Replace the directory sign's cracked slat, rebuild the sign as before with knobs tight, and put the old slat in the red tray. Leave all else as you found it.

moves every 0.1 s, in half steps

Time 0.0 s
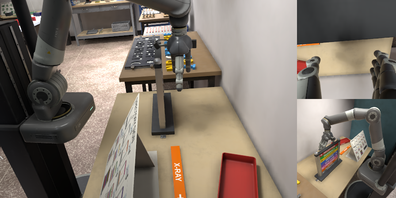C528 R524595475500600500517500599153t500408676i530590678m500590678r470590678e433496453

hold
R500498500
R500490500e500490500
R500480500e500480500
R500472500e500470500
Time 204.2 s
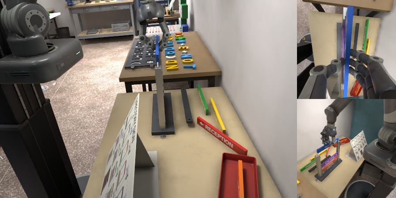C528 R502566496512599503599488496006t500485675i530514678m500514677r470514677e420433477

hold
R500506500
R500514500502500500500
R500516498
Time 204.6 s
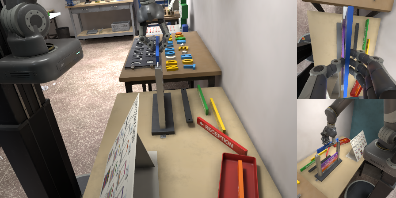C528 R502567496513599503599487496006t500485675i530514678m500514677r470514677e421433477

R500514498
R500510498
R500506494
R500504496
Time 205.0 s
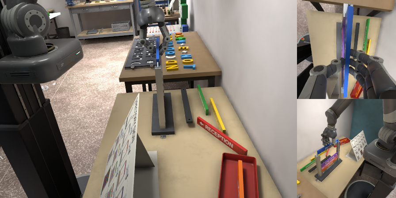C528 R502570495513599504599487496006t500485675i530514678m500514677r470514677e423434478

R500504498498500500500
R500510500494500500500
R500514502494500500500t500524488
R500510500
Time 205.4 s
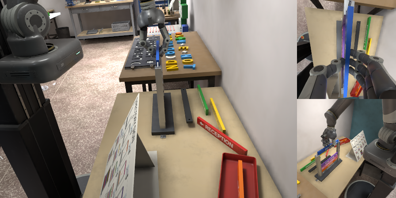C528 R502572495512599501599488497006t500485675i530514678m500514677r470514677e424435480

hold
hold
hold
R500534500
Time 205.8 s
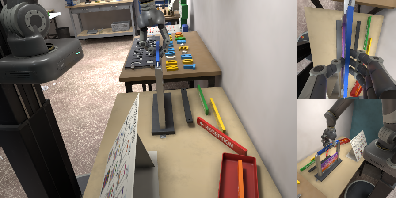C528 R502572495512599501599488497006t500485675i530514678m500514677r470514677e424435481

R500568500
R500592502
R500600500
R498596498
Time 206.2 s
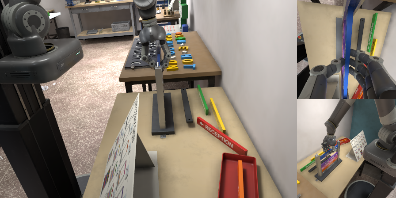C528 R502591495512599500599488497006t500485675i530514678m500514677r470514677e436443488

R500582500
R500558500
R498534500t500518492i500489496m500490496r500489496
R498516500t500506498i500496499m500497499r500496499
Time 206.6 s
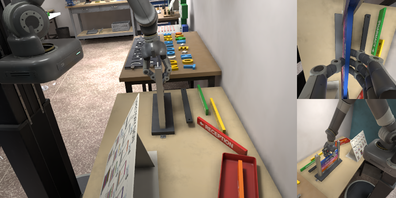C528 R502605495512599500599488497006t500485675i530514678m500514677r470514677e445450490

Rt500499500i500501500m500501500r500501500
Rt500498500i500502500m500502500r500502500
Rt500497500i500503500m500503500r500503500
Rt500496500i500504500m500504500r500504500
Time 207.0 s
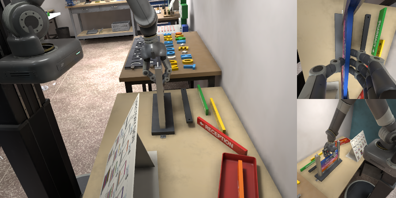C528 R502605495512599501599488497011t500482675i530517678m500517678r470516678e446450490

Rt500493500i500506500m500506500r500506500
hold
hold
Ri500502500r500502500
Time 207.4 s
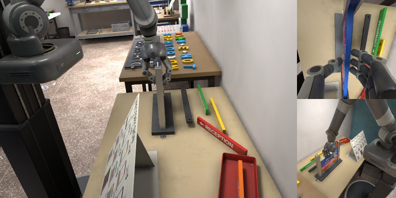C528 R502605495512599501599488497023t500476675i530522678m500522678r470522678e446450490

Rt500499501
Rt500499501
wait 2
R500466500
R506432496t500498500i500502500m500502500r500502500
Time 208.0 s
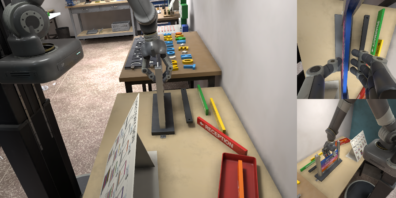C528 R502602496512599501599488497025t500475676i530523678m500522678r470523678e444448490

R533418480
R564424462
R593452449498500502500e523506482
R607486449e554532494
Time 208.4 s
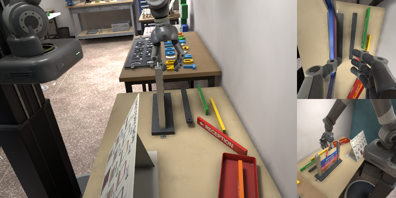C528 R515587488512599501599488497028t500473676i530525678m500524678r470525678e441444484

R606532461
R598570471
R595586475500500500500
R593588478
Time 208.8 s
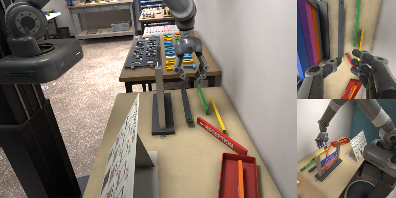C528 R540602480510599500599490497028t500473676i530525678m500524678r470525678e460460484

R593588480
R591590478
R587592480500500498500
R577590483
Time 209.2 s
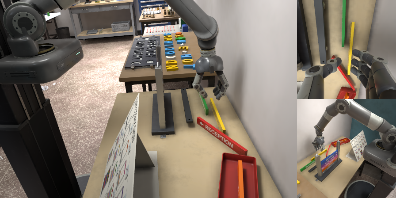C528 R559621476509600499600491497028t500473676i530525678m500524678r470525678e478483482

R551580488
R524566494
R506536500
hold
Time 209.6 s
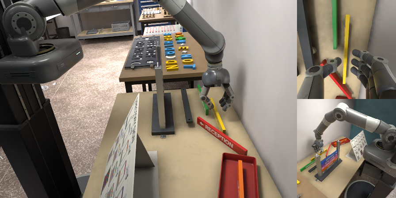C528 R564633475510599499599490497028t500473676i530525678m500524678r470525678e484498479

hold
hold
R500528500
R500552500t500504500i500496500m500497500r500496500
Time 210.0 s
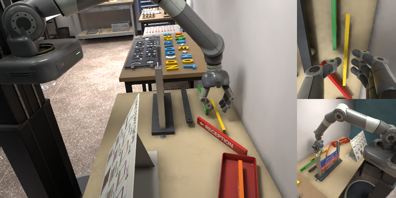C528 R564637475511599500599489497028t500473676i530525678m500524678r470525678e484499479

R498558498t500504499i500498500m500499500r500498500
R500546500t500513495i500493498m500494498r500494498
R498526500t500505500i500495500m500494500r500494500
R500508500m500491501r500493500
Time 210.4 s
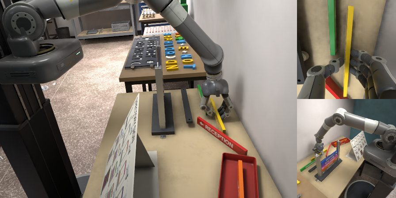C528 R564645475511599499599489497015t500481674i530519678m500519677r470519677e486507479

Rt500500502i500497501m500497501r500498501
Rt500502501i500496500m500496500r500496500
Rt500504500i500495500m500497500r500496500
Rt500505498i500497499m500497499r500498499
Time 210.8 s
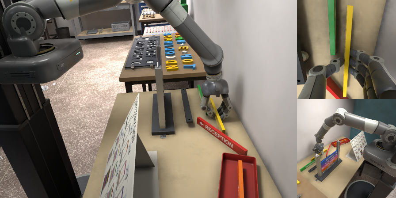C528 R564645475511599500599489497010t500482676i530515678m500515678r470515678e486507479

Rt500516493i500492497m500491497r500492497
R500494500t500527486i500486494m500485494r500487494
R500468500t500528485i500485494m500484493r500485494
R498438502t500528485i500484493m500483493r500484494e487452511
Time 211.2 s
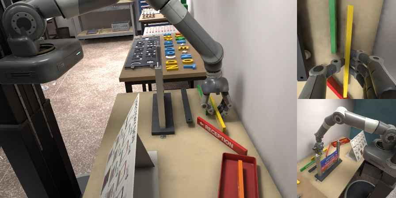C528 R564642475511599500599489497006t500485674i530514677m500514678r470514677e486504479

R492416503t500527486
R482408505500502500500r500485494
R461406513i500485494
R437406522
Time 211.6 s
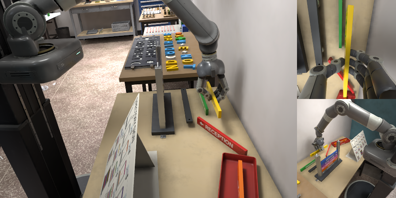C528 R558620477512599500599488496006t500485674i530514677m500514678r470514677e479486481

R426404525500500500500t500526486i500486494m500484493
R424406525
R425406523502500502500
R426406525
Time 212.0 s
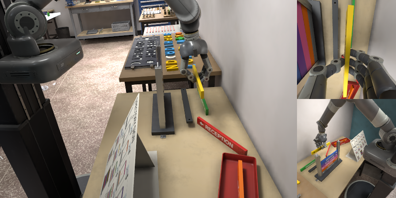C528 R541599482513599501599487496006t500485674i530514677m500514677r470514677e464463483

R424406525
R424406525e410426506
R426406525500500502500e408432500
R426406525
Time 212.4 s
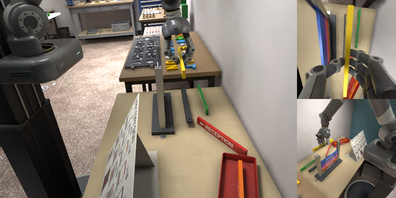C528 R524578488513599502599487496006t500485674i530514677m500514677r470514677e444446483

R426406525
R426406525500500502500t500525487
R426406525
R429418523500500502500
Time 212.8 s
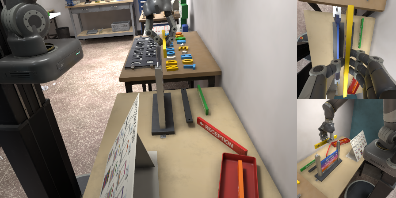C528 R508558494514599503599486496006t500485674i530514677m500514677r470514677e423433475

R449472516
R473530510
R492556507
R498552502500500502500
